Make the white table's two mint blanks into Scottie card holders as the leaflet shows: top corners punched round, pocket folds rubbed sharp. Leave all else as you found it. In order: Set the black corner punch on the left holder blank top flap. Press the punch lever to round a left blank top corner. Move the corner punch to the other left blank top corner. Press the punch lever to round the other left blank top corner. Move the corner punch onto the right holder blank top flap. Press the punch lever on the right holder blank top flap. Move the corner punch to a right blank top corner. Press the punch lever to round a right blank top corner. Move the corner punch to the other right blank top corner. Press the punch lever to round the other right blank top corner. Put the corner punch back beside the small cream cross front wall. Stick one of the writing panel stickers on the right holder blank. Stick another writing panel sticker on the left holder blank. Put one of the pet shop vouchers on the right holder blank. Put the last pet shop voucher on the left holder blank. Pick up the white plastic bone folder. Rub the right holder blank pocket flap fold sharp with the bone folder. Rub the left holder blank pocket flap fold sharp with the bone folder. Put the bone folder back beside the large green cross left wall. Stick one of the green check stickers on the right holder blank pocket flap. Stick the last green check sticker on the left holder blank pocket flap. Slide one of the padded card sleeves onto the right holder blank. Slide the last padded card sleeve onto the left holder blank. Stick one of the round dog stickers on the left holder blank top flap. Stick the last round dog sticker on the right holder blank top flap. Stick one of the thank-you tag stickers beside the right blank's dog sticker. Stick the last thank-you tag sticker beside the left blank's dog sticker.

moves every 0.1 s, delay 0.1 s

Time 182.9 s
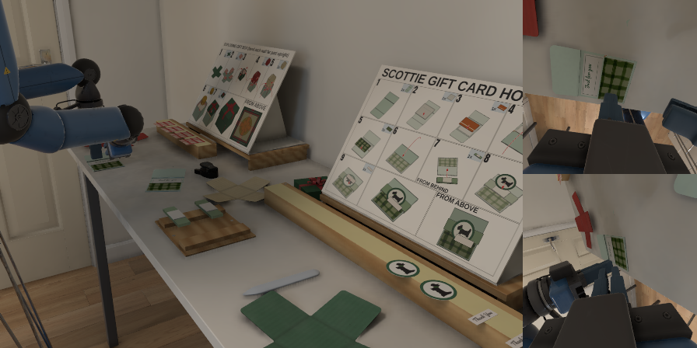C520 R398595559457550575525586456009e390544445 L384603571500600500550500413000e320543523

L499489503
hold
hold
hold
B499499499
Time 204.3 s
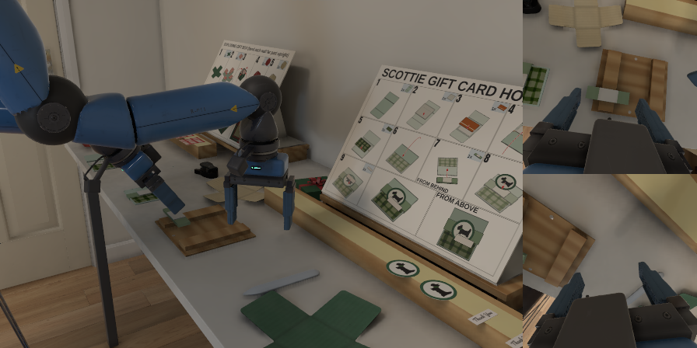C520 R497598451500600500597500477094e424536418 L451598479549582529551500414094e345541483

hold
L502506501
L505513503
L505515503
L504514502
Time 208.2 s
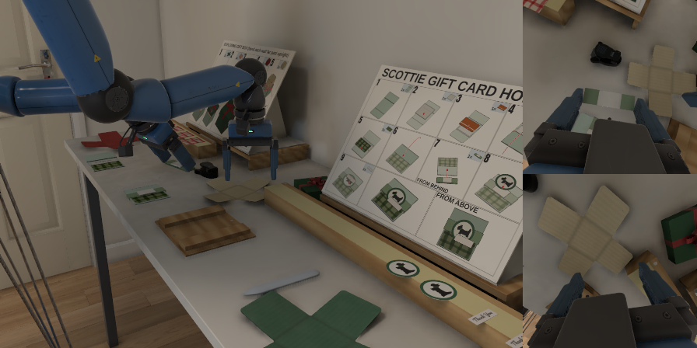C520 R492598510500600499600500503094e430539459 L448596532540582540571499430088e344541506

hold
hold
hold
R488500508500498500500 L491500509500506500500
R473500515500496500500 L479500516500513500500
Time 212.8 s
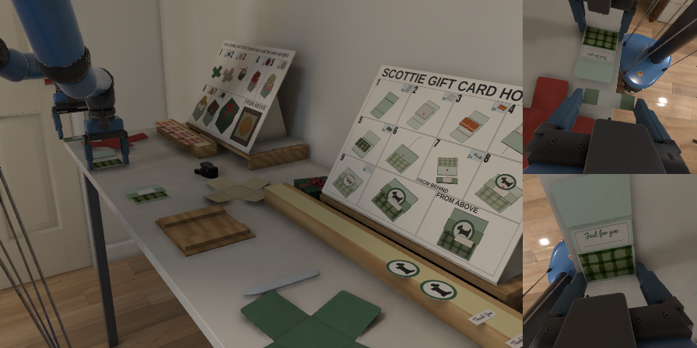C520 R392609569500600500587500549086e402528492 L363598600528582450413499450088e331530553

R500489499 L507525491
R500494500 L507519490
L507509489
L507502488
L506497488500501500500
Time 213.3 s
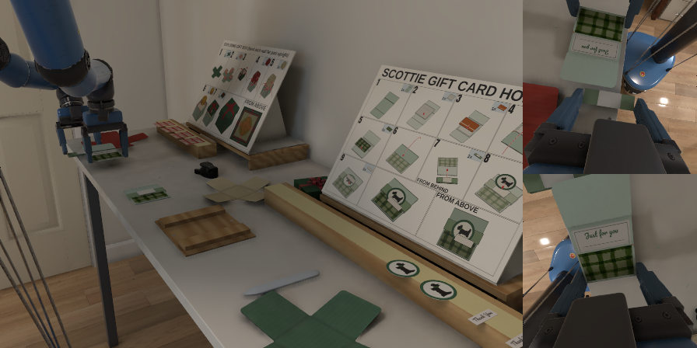C520 R392605568500600500587500549086e402529491 L366607596528582450413500450088e333531551

R500501500 L505495490
R500504500 L505495490
R500508500 L506495489
R500510500 L507497487
R500509500 L509498485
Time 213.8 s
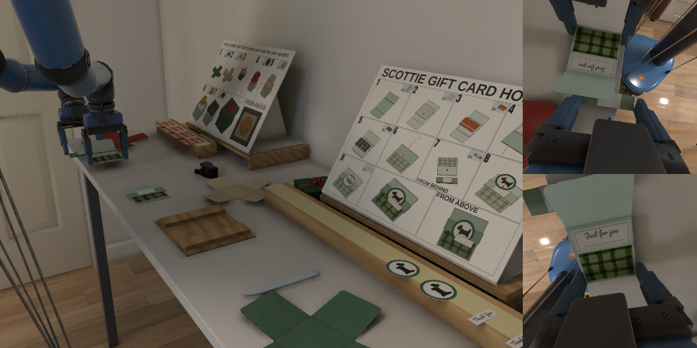C520 R392607569500600500587500549086e402528492 L370605589528582450413500451088e333535544

R500507500 L509500483
R500504499 L509503482
R500502500 L509505484
R500502500
R500502500 L502500502
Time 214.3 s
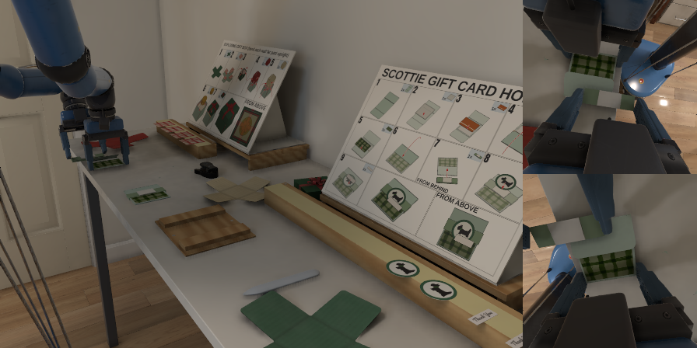C520 R393610568500600500587500549086e402527493 L374606580528582450413500451088e333538537

L505498512500502500500
L509497520500504500500
L515498524500505500500
L519500525500505500500
L518502522501505500500
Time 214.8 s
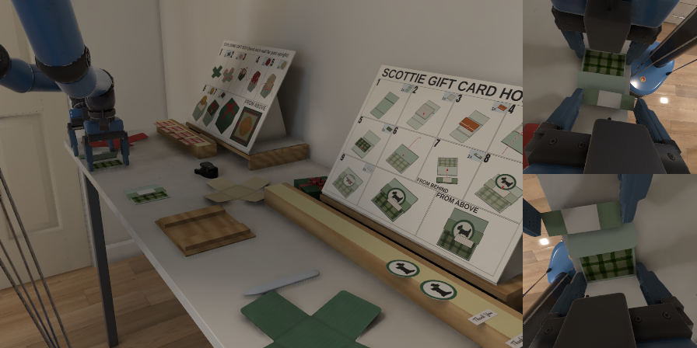C520 R392611569500600500587500549086e402527493 L378606586526582449411500455088e337533547

L515504518501505500500
L508506510
L502506503
L500505499
hold
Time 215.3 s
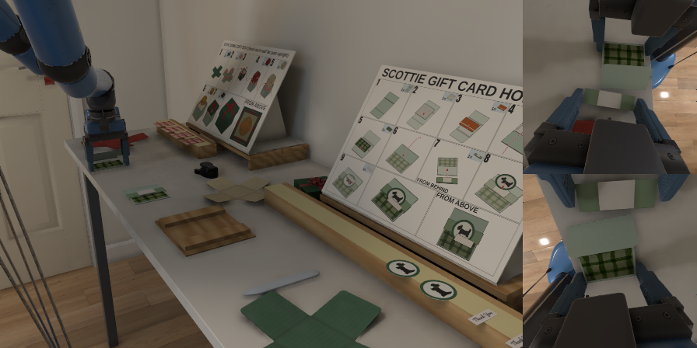C520 R393611569500600500587500549086e402527493 L385609595522582447408500462088e346520562

hold
hold
L500500498
R499500500 L500500497501500501500
L501501496502501501500
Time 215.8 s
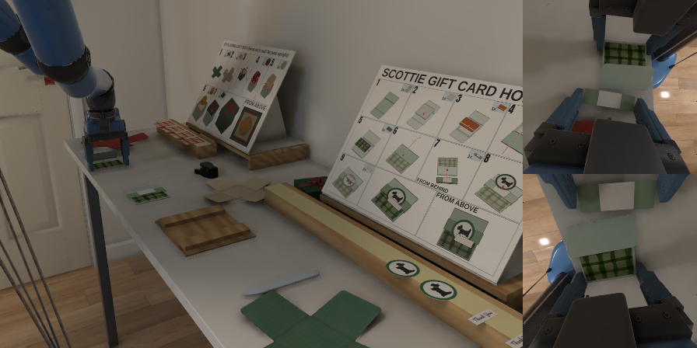C520 R393611569500600500587500549086e402527493 L385609595522582447408500462088e346521562

L501501495502501501500
L500501494
L499500495
R500500501 L498500495
L496500496
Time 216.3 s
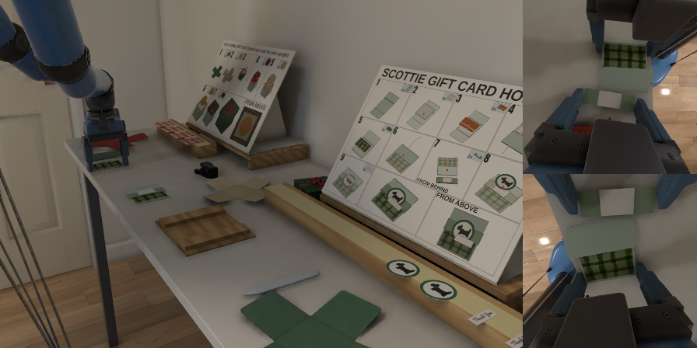C520 R392611568500600500587500549086e401527493 L386609593521584450408500462088e344525556

R500500502 L496500496
L496500496
R500500501 L496501496
L496501496
R500501501 L495501496
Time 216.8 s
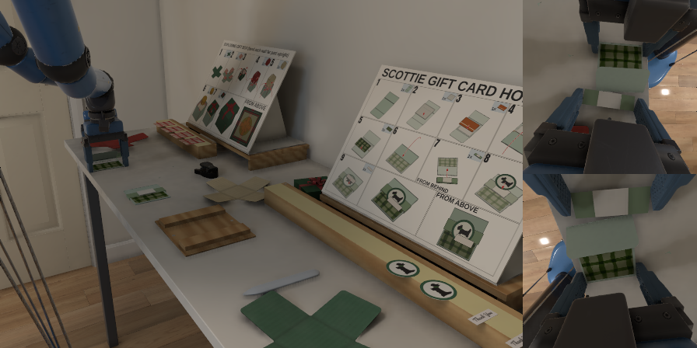C520 R392611568500600500587500550086e401527493 L384609592521584450408500462088e343527555

L495500496
L496500496
L497501496
L498501497
R501501500 L499500498
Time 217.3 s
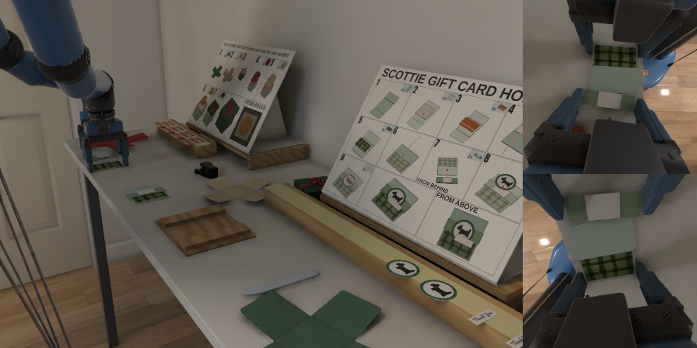C520 R392611568500600500587500550086e401527493 L382609590521584449407500462088e341528552

hold
hold
hold
L499500499
L498500498499500500500
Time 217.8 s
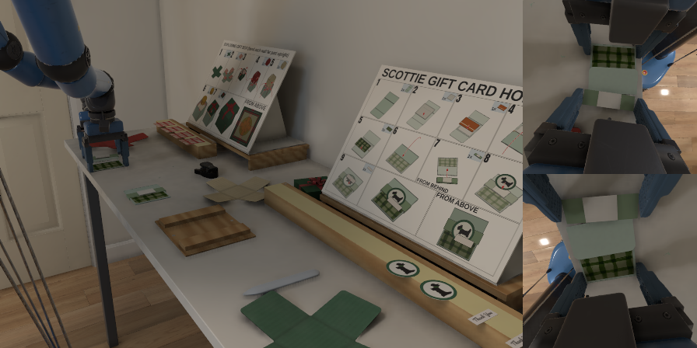C520 R392611569500600500587500550086e401527493 L382609590521584449407500462088e341529552

R500500499 L497500497498499499500
L498500496497498499500
R500500500 L499500496498497500500
L499500496499496500500
L500500496500495500500
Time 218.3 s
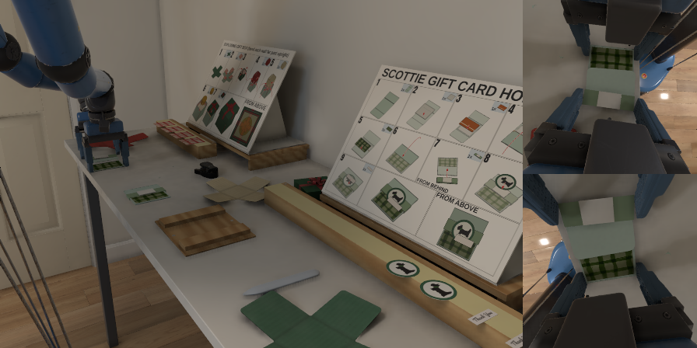C520 R392611568500600500587500550086e401527493 L381609589523582448409500459088e340530551

L501500496500494500500
L502499496499495500500
L502499496
L504500495500499500500
L505500494
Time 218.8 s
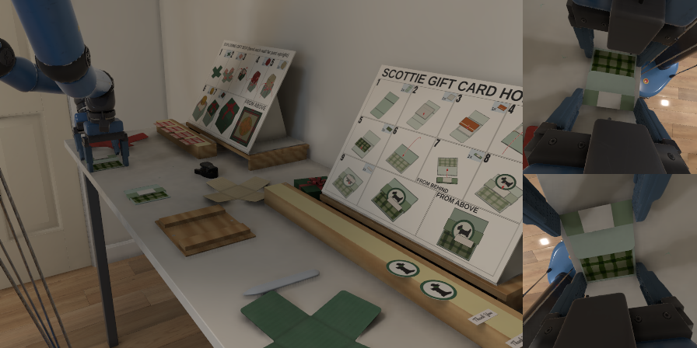C520 R392611568500600500587500550086e402527493 L381609587528582450412500452088e338532547

L506499491
L507499489
L507499488
L507499489
L506500490
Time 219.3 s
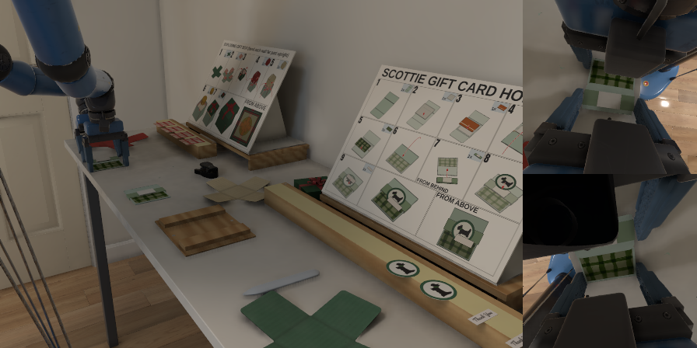C520 R392611569500600500587500549086e401527493 L385609582528582450413500451088e338535542

L505500492
L503500494
L502500496500500500510
L501500498
hold
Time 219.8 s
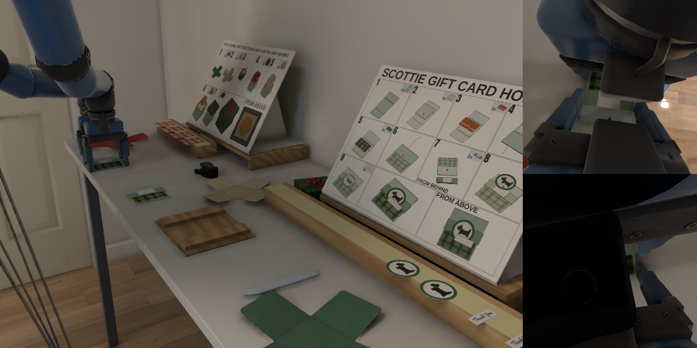C520 R392611569500600500587500549086e401527493 L387609578528582450413500451088e338536539

hold
hold
hold
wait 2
L500496501
L498492503
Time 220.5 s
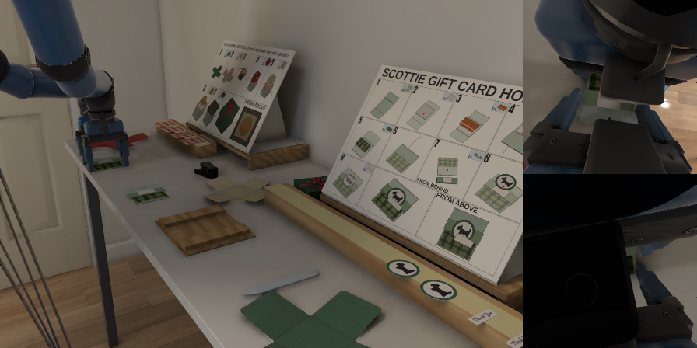C520 R392611569500600500587500549086e401527493 L387609578528582450413500451094e338536539

R500500499 L495485507
R500500499500500500510 L493479512
L493479513
L494484511
L496491506
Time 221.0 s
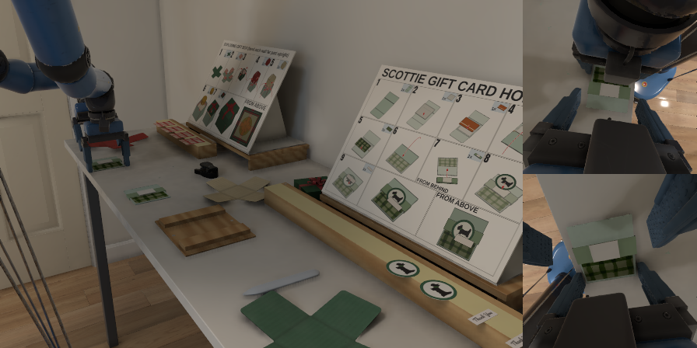C520 R392611568500600500587500549094e401527493 L384600583528582450413500451094e337536540

hold
hold
hold
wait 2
R501493499500501500500
R503484496500502500460
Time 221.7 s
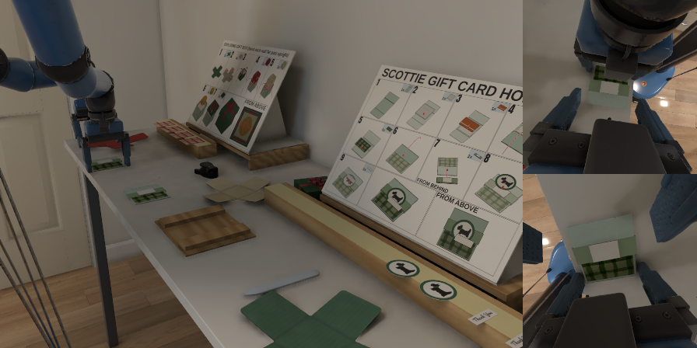C520 R392611568500600500587500549094e401527493 L383599584528582450413500451094e337535541

R511475488500506502460
R520469479501511504460
R530473468502517506500
R538483458502521507460
R543491454502524508460
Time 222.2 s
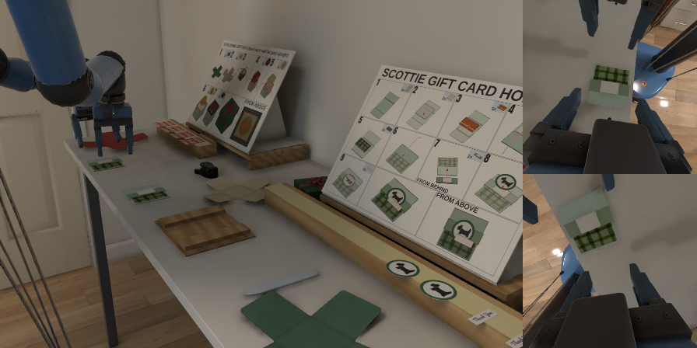C520 R401598560495600503594504534066e407536478 L383599584528582450413500451094e337535541

R544495454503525508500
R544496453503525508500
R544496453504525507500
R543496453504525507500
R544497453504525507500
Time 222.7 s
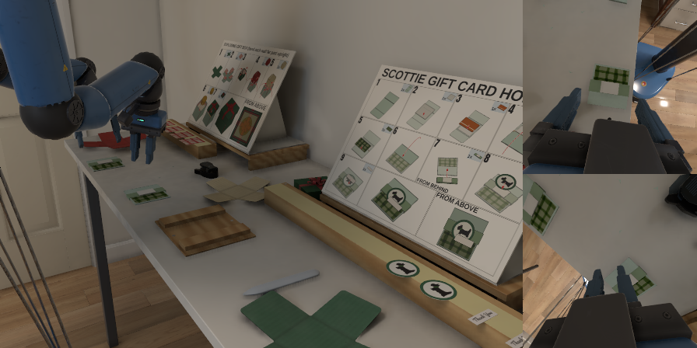C520 R427594532483597517597520485026e411543449 L384599584528582450413500451094e337535541

R544497453505525506500
R544496453506526506500
R544496453506526506500
R545497453506526506500
R545497453507527505500
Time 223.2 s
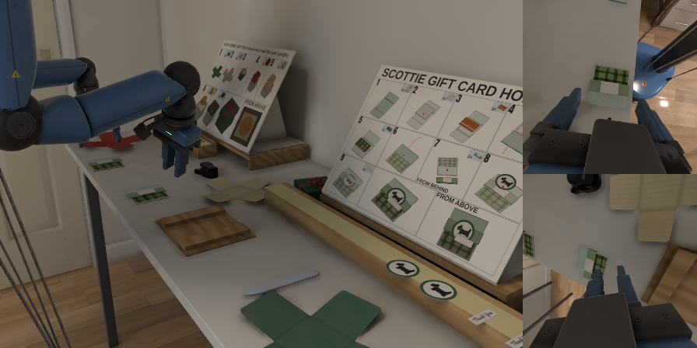C520 R451592506483592536576536446026e401543434 L383599584528582450413500451094e337535541

R545497452507527505500
R546497452507527504500
R546497451507527504500
R546497451507527504500
R547497451508527503500
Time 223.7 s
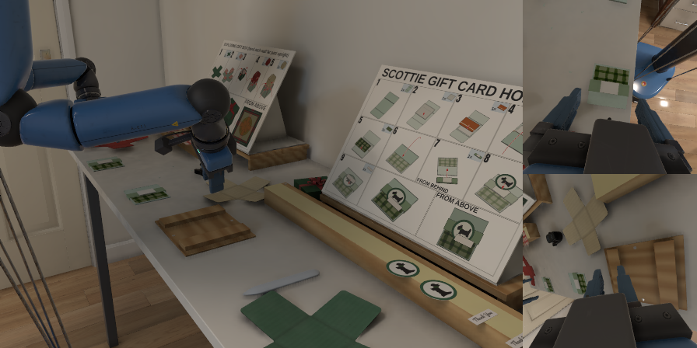C520 R473590482496584553542550424026e397543439 L383599584528582450413500451094e337535541

R547497451509527503500
R547497450509527503500
R548497450509528502500
R549497449509529501500
R549497449509529501500 L500500500
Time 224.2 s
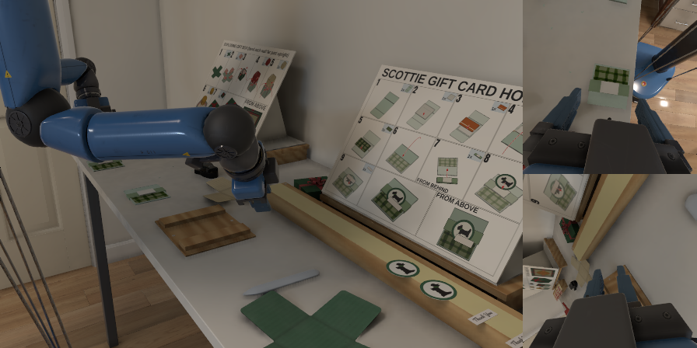C520 R501588453525573564494567426026e409544440 L384599584528582450413500451094e337535541

R548497449510528500500
R549497448510529499500
R549498447510529499500
R548503449510528498500
R545508452509527498500
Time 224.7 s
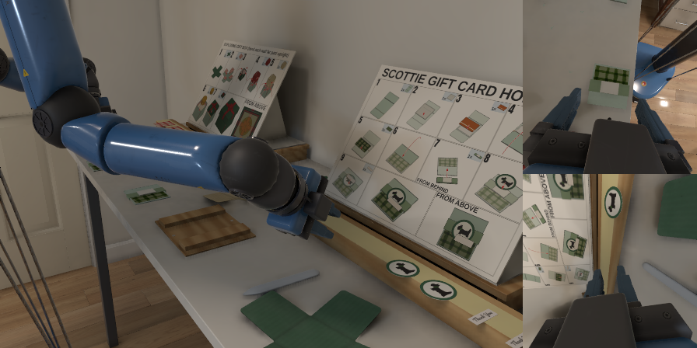C520 R528587424557561555461579453026e424542432 L384599584528582450413500451094e337535541

R534514463507521498500
R522518476504514499500
R510514487502508500500
R503505495
hold
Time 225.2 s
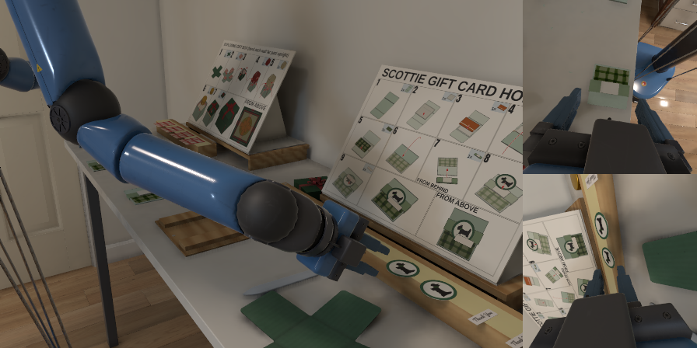C520 R541594410572555543452584473026e433539425 L384599584528582450413500451094e337535541

hold
R506505503
R514510507499500499500
R518513510
R518514511
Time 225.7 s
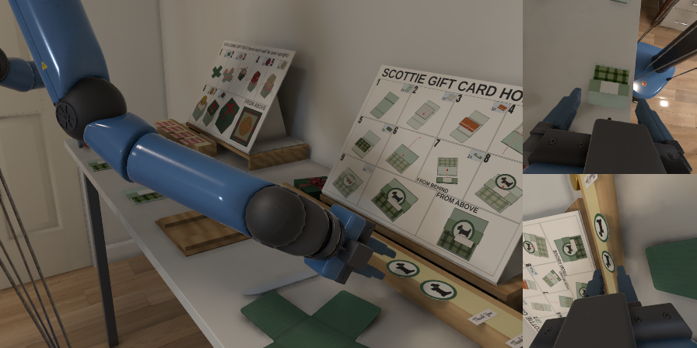C520 R544595412572554542453584472026e436538424 L383599584528582450413500451094e337535541

R515511509
R510508506
R505504503
hold
hold
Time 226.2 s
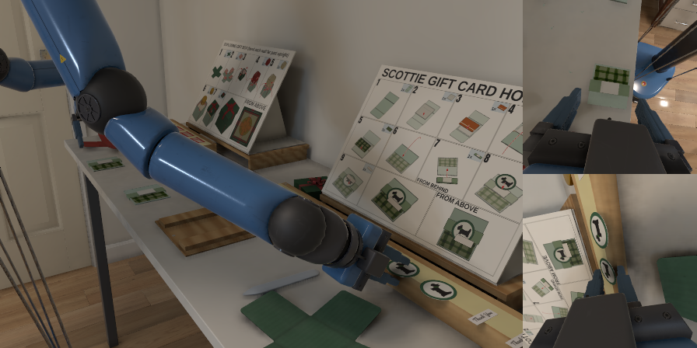C520 R551601416572555542453584472026e444535423 L384599584528582450413500451094e337535541

R499499500500500500474
hold
R500500500
hold
hold
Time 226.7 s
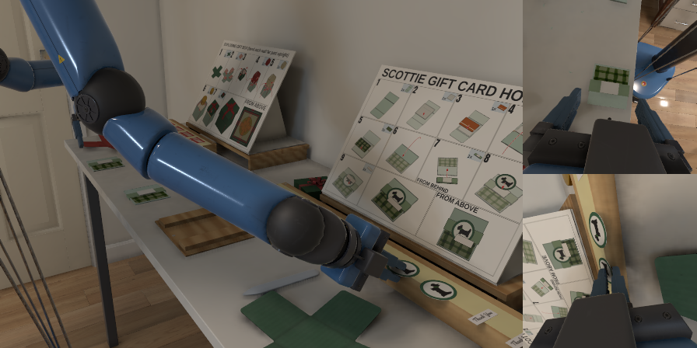C520 R551601415572555542453584472004e443535423 L384599584528582450413500451094e337535541

hold
hold
hold
hold
R502498501 L501497500498493505460
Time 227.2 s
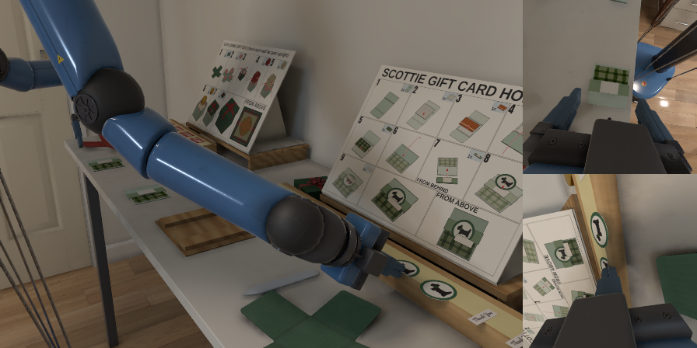C520 R551601416573554542453584472000e443535423 L383599584528582450413500451094e337535541

R502493501 L501495500497485510460
R500483500 L501493500496478515460
R497472503501499499500 L499492499494472519500
R497466518502496497500 L497492499494469520500
R496465537502493495500 L494494500494468520460
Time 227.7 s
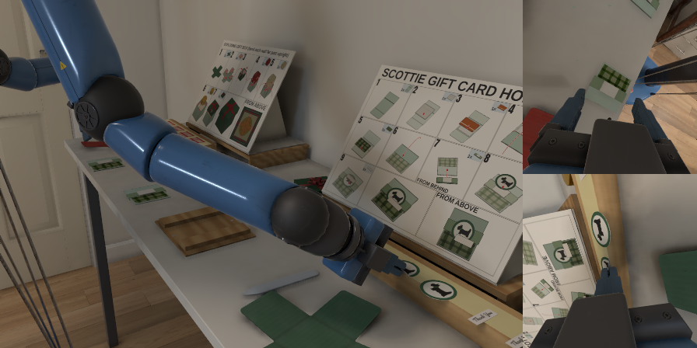C520 R552597417571557542451582471000e440537425 L386595583524586454441475423074e337537539

R485489552501490498500 L494497501495467519460
R484499560501488498500 L499498500495467519460
R479505561502488499500 L504499499496467519460
R472506558502488500500 L505500498497466519461
R465503557501487499500 L502500499497466518500
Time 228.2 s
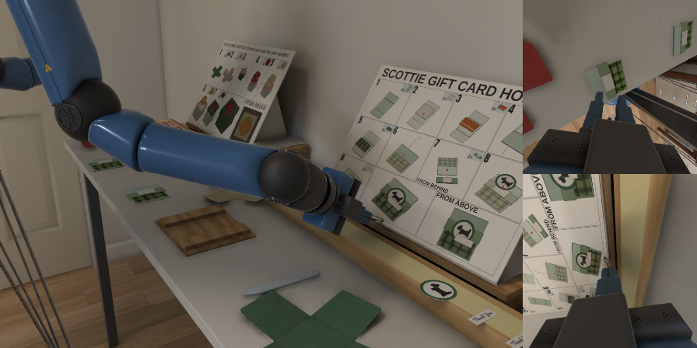C520 R542592447563554556460584464000e432540433 L384594584519590460510458410017e337537536

R461499558501487499500 L499500499497465517500
R460498558501488499500 L498501500498465516500
R461499558501488499500 L498502500498465515500
R464500558501488499500 L500503499498465515500
R466501558501488500500 L502503499499464515500
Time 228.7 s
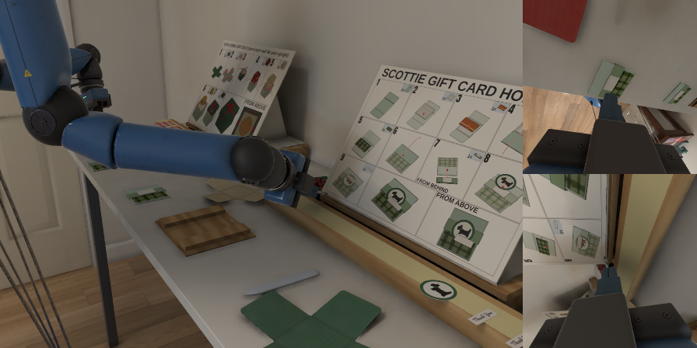C520 R521592479549552570471585457000e416543440 L384594583514593467574468441000e337538533

R466501558501488500500 L502503499500464514500
R465500558501488500500 L501503499500464513500
R464499558502488500500 L499503499501463512500
R465499559502488499500 L499503499501463512500
R465499559501488499500 L500502499501463511500
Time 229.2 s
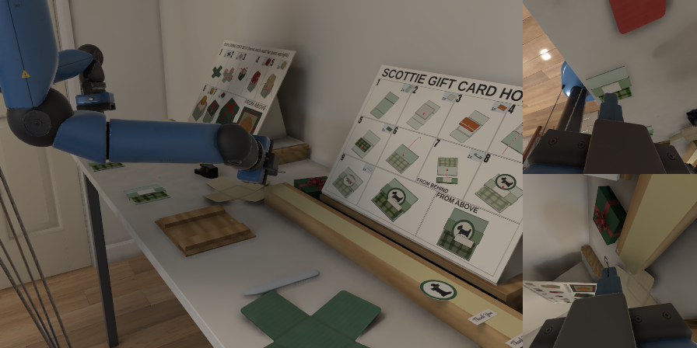C520 R504593508534551579480586453000e409544441 L384596583510596475599489498000e337540529

R466500559501488500500 L501500500501463510500
R467500559501488500500 L501500499502463509500
R467500559501488500500 L501499499502462509500
R465500557501488500500 L500499500502462508500
R463499556501487500500 L500499500503462507500
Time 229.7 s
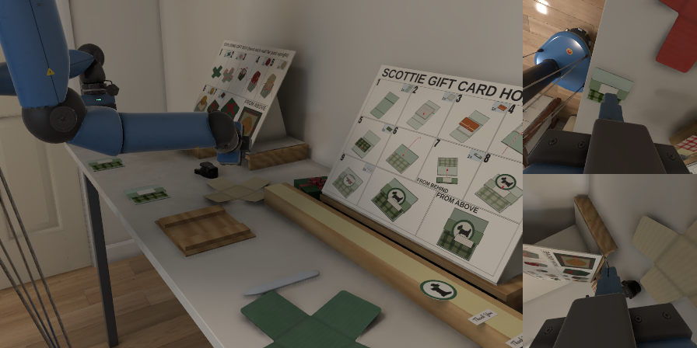C520 R483593544514550586493587451000e413544445 L385596582505599484571507570000e336540526

R460499553501487500500 L500499499503462506500
R455499549501487501500 L500499499503462506500
R448499539501487501500 L500499499503462505500
R441499529501487500500 L500499499504462505500
R436500521500488500500 L500499499504462504500
